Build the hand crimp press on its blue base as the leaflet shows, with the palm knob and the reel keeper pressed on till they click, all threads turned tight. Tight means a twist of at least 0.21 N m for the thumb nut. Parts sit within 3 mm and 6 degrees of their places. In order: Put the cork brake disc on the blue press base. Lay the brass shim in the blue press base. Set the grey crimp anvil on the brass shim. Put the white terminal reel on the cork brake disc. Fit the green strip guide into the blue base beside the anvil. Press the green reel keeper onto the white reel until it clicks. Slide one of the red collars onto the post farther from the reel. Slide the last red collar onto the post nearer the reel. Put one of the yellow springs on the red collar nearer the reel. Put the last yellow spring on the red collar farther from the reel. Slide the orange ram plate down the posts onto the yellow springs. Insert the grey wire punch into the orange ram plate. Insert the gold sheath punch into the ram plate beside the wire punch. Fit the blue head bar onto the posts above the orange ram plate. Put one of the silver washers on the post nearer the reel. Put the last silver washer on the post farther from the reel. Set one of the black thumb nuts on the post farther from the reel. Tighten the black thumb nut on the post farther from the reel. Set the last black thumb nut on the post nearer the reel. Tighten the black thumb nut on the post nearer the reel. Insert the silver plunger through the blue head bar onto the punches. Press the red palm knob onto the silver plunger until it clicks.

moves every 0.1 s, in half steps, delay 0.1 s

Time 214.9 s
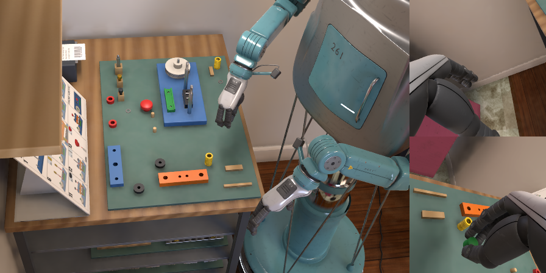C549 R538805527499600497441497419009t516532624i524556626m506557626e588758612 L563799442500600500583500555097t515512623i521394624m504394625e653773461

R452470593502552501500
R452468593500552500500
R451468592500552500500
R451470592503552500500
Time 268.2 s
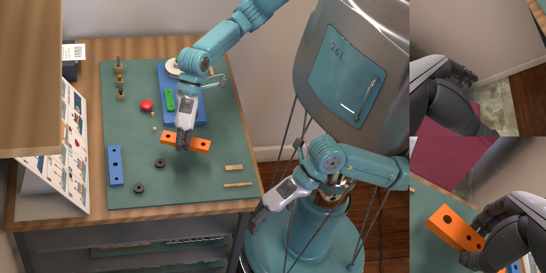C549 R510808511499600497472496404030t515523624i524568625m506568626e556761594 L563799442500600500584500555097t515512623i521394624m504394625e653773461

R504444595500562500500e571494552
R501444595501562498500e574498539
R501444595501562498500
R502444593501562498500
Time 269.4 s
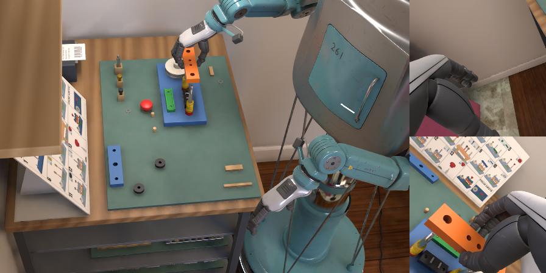C549 R511788562497600499401497486030t515523624i524568625m506568626e592760609 L563799442500600500583500555097t515512623i521394624m504394625e653773461

R501512498
R500502500
hold
hold
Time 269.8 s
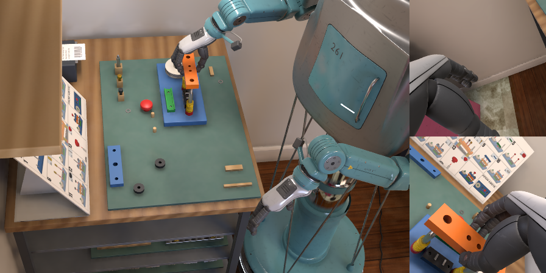C549 R511793562497600500401497486030t515523624i524568625m506568626e594760608 L563799442500600500583500555097t515512623i521394624m504394625e653773461

R500500500502498501500
R500504500503498503500
R502508501
R502512501
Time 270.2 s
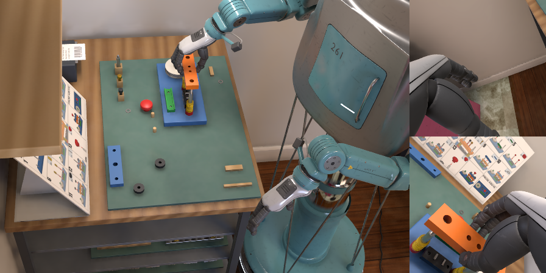C549 R511794562496600501401496485030t515523624i524568625m506568626e595760608 L563799442500600500583500555097t515512623i521394624m504394625e653773461

R500518500500498500500
R500526500
R500530500
R501528498
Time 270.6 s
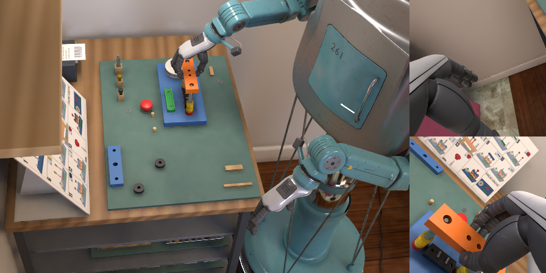C549 R511798562496600501401496484030t515523624i524568625m506568626e596760607 L563799442500600500583500555097t515512623i521394624m504394625e653773461

R500524500t501524494m500488495
R500522500
R500530500
R500538500
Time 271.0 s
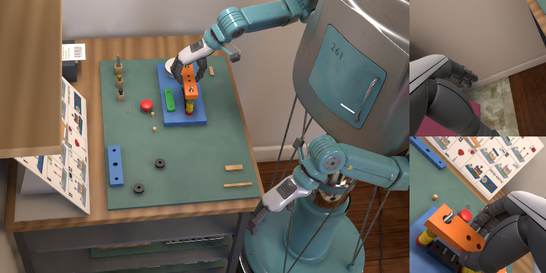C549 R511803562496600501401496484030t515523624i524568625m506568625e597761606 L563799442500600500583500555097t515512623i521394624m504394625e653773461

R500536500
R500526500
hold
R500502500
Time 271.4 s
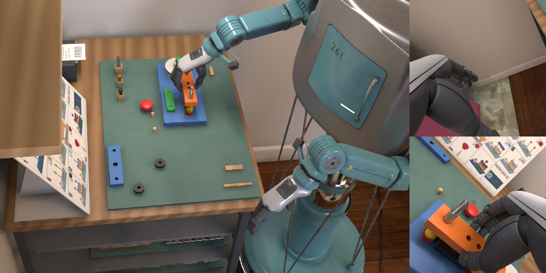C549 R511810562496600501401496484030t515523625i524568625m506568625e599762604 L563799442500600500583500555097t515512623i521394624m504394625e653773461

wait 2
R500500500t500512497i499494499m500494498
Rt500499500i500499500m500499500
Ri500501500m500501500
Rt500499500i500502500m500502500
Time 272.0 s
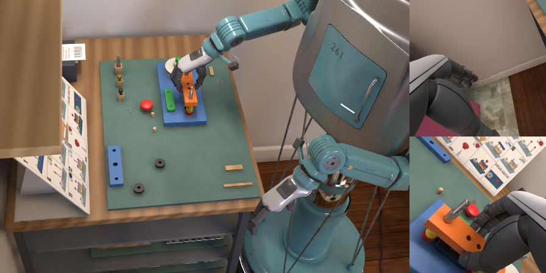C549 R511810562496600501401496484032t515522624i524568625m506568626e599762604 L563799442500600500583500555097t515512623i521394624m504394625e653773461

Rt500499500i500503500m500502500
Rt500498500i500503500m500503500
Rt500493500i500507500m500508500
Rt500495500
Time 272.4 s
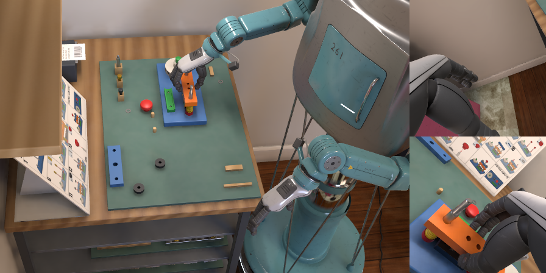C549 R511810562496600501401496484038t515519625i524572625m506571626e599762604 L563799442500600500583500555097t515512623i521394624m504394625e653773461

Rt500497500i500505500
hold
Rt500501500
hold
R500492500
R497474500
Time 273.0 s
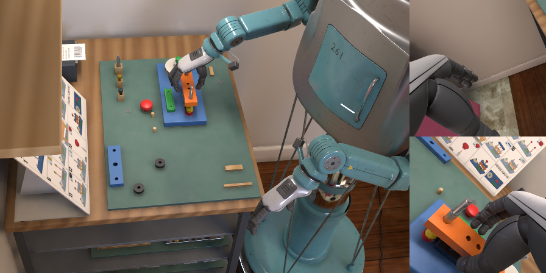C549 R511810562496600501401496484048t515515625i524578625m506578626e599762604 L563799442500600500583500555097t515512623i521394624m504394625e653773461

R494466500
R496470499
R497482500
hold
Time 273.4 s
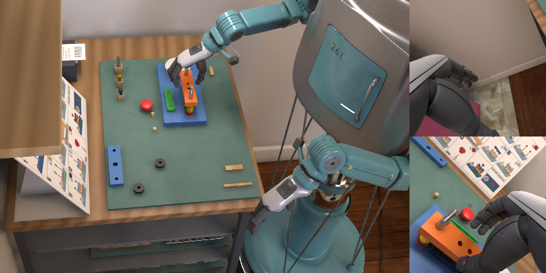C549 R510805562496600501401496484047t515516625i524578625m506578626e597761605 L563799442500600500583500555097t515512623i521394624m504394625e653773461

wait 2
Rt500499500i500502500m500499499
Rt500493501i498509502m499490495
Rt500484501i495517501m499474480
Rt500476499i493523499m500468460
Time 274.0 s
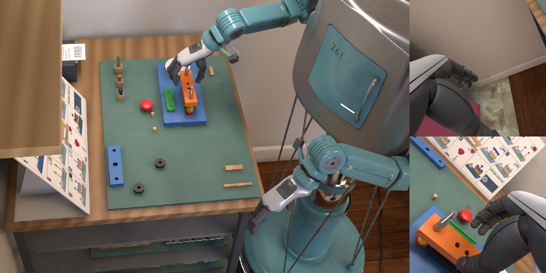C549 R510804562496600501401496484049t515514625i524580626m506576624e597761606 L563799442500600500583500555097t515512623i521394624m504394625e653773461

Rt500479498i494519497m500478460
Ri496511497m501490472
Rt500494498m501498486
hold
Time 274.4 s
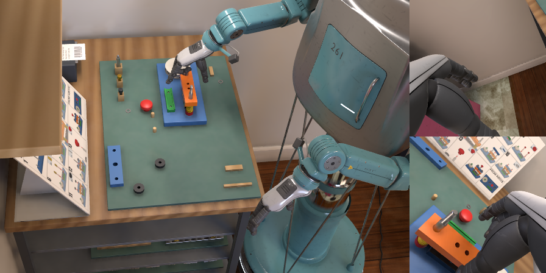C549 R510804562496600501401496484070t515490623i516605624m506544580e597761606 L563799442500600500583500555097t515512623i521394624m504394625e653773461

Rm500500496
Rt500502501i499498501
R494488500t500511502i499489502
R483472501t500517501i499484501
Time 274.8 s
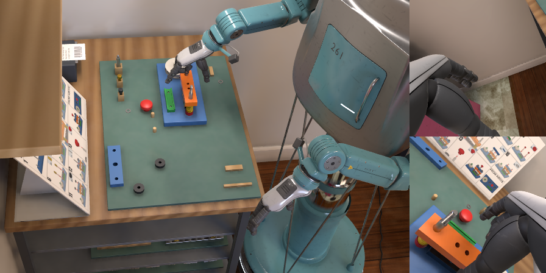C549 R510804562496600501401496484071t515489623i515605624m506544575e596761606 L563799442500600500583500555097t515512623i521394624m504394625e653773461

R455478504t500514501i500488501
R421504507500500497500t500510500
R396522509t500510500i500495499
R390526509500500497500t500513500i500491500
